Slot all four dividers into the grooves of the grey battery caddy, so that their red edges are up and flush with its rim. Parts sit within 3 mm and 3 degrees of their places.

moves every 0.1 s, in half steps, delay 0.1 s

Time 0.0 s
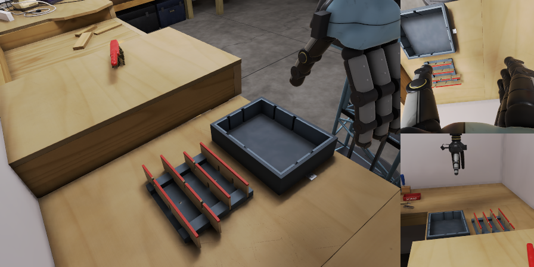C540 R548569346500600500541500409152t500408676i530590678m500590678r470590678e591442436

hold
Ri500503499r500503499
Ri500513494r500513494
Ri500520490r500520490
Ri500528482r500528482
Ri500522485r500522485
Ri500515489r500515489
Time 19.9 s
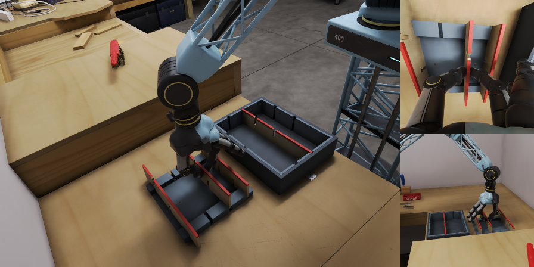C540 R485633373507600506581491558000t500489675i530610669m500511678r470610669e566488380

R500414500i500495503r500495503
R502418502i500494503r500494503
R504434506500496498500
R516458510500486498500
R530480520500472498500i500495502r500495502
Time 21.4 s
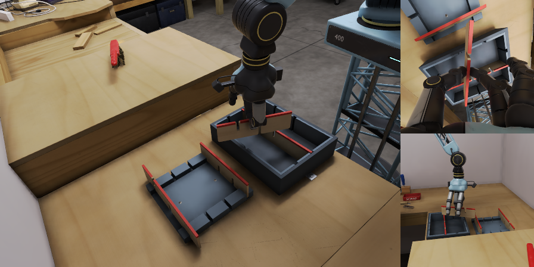C540 R525615397496599512470488595000t500489675i530595676m500511678r470595676e591451409

R563512539502444498500
R544518527502462498500
R526520516502478500500
R512516506
hold
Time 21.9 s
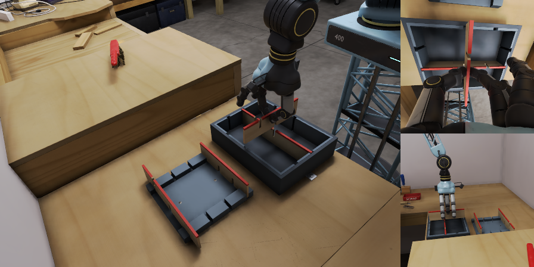C540 R536619404493599511443487581000t500489675i530595676m500511678r470595676e593449413

R500502500500500498500
hold
hold
hold
R500506502
R500510502
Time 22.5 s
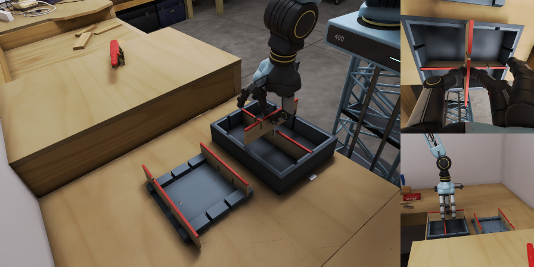C540 R536620404494599511442487581000t500489675i530595676m500511678r470595676e592449413

R500512502
R500510500
R502508500
R500508500
R500508500
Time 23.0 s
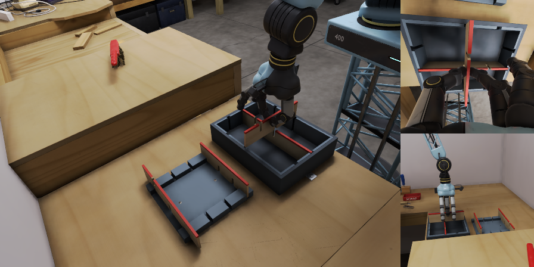C540 R536622404494599511442487581000t500489675i530595676m500511678r470595676e590450411

R500510500
R500510500
R500510502
R500506502
hold
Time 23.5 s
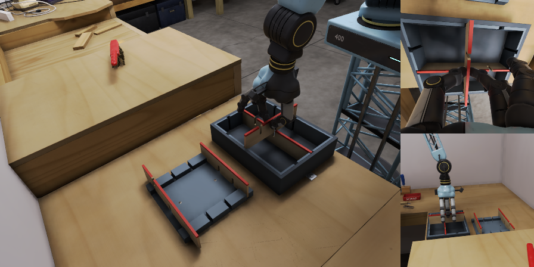C540 R536625404494599511442487581000t500489675i530595676m500511678r470595676e588452410

hold
R500506500502500502500
R500514500504500504500
R502522498508500506500
R502524498510500508500
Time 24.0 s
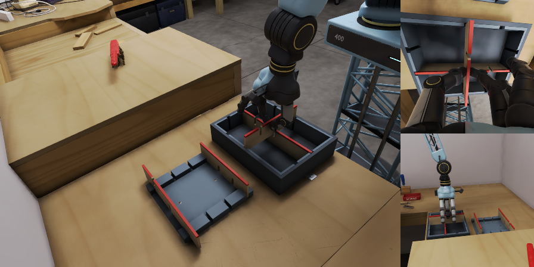C540 R536627404492599513443485580000t500489675i530595676m500511678r470595676e589454405

R502524498510500508500
R502524498510500508500e515528446
R500526500510500508500
R500526500510500508500
R500524500508500506500
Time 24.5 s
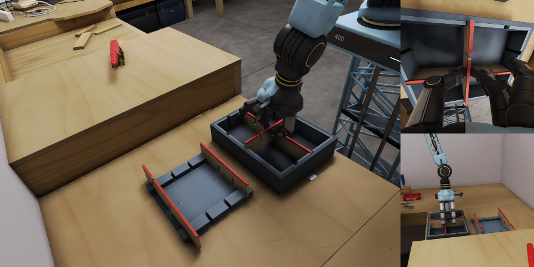C540 R536633404486597521444475579000t500489675i530595676m500511678r470595676e593461392

R500520500
R500516502
R500510502
R500506502
hold
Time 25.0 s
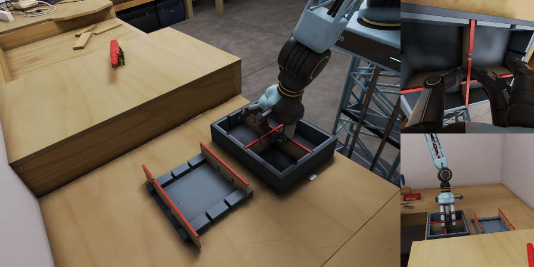C540 R536637403484596523444472578000t500489675i530595676m500511678r470595676e593464387

hold
Rt500513494m500476488
R498502502498500498500t500499500m500499500
R498500502m500501500
R498496502t500499500
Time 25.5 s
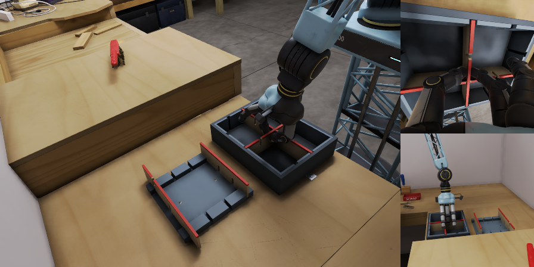C540 R536637404485596522444473579002t500487675i530595676m500513679r470595676e591463389

R500478500
R500456500t500499500i500502499m500501500r500502499
R498434498t500495500i500506498m500504499r500506498
R494428494500496500500t500490500i500517491m500508499r500517491
R478446480500484498500t500492501i500520489m500507500r500520489
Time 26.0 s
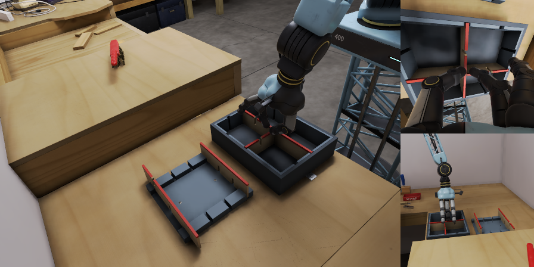C540 R536625403485596522443473578010t500483675i530601673m500516678r470601673e598456396

R459468467498472498500i500519488m500504500r500519488
R433488447498458496500i500514490r500514490
R417496431496446496500i500509493r500509493
R407500425496440496500i500505495r500505495
R407500425494440494500i500503497r500503497
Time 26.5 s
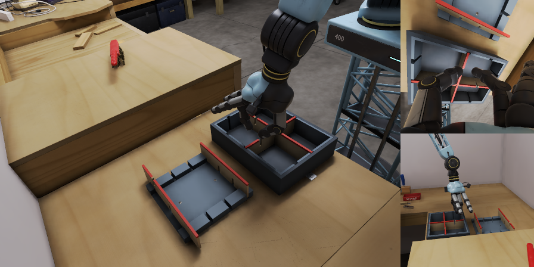C540 R519621389481597514418477552019t500478676i530623658m500520678r470623658e589456402

R409498427496440494500
R409500427496442494500i500505496r500505496
R407500423496440494500
R401500419496436494500i500504496r500504496
R395498416498432494500i500501499r500501499
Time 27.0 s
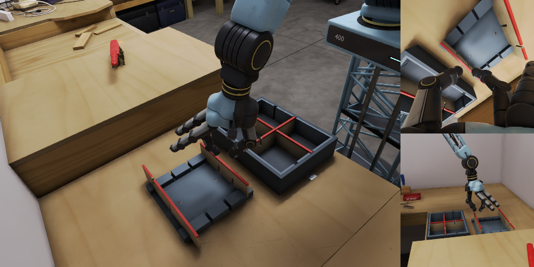C540 R496621370483599502401483503019t500478676i530625657m500520678r470625657e568463409

R395500414498432492500e395562536
R399502416500434492500e398570530
R403502423500440494500
R419504433500448496500
R443508449498462496500
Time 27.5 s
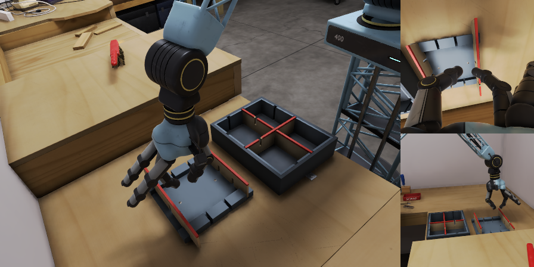C540 R472621350491599496413490451019t500478676i530625657m500520678r470625657e545480413

R466512471498478498500
R484508486498490500500
hold
hold
R500500502
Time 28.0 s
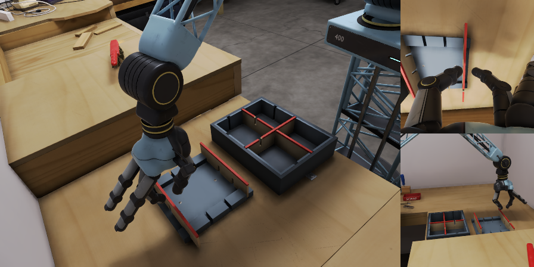C540 R467623346492600494419490442019t500478676i530625657m500520678r470625657e541485413

hold
hold
R502506500
R502514498
R502534498
R502550498
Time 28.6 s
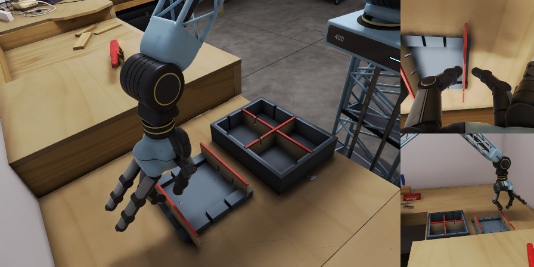C540 R467625346492600494419490442019t500478676i530625657m500520678r470625657e540487413

R502560500
R502558500
R500540500
R500524500
hold
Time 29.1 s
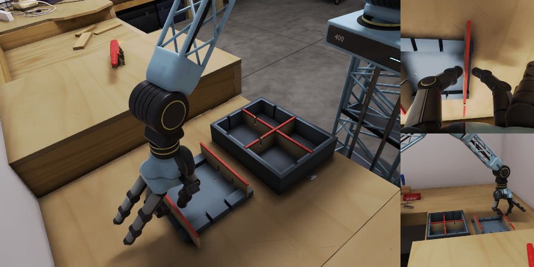C540 R467638345492600494419491442019t500478676i530625657m500520678r470625657e537493410

hold
hold
Rt500504500m500497500
Rt500505500m500496500
Rt500505500m500496500
Rt500505500m500495500
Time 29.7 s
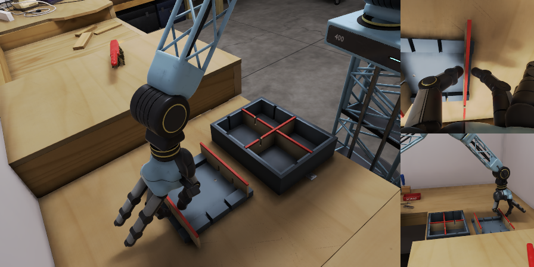C540 R467638345492600494419490442013t500481676i530625657m500518678r470625657e537493410

Rt500505500m500495500
Rt500505500
Rt500505500m500495500
Rt500501500m500495500
Rt500510495i500497503m500485493r500497503
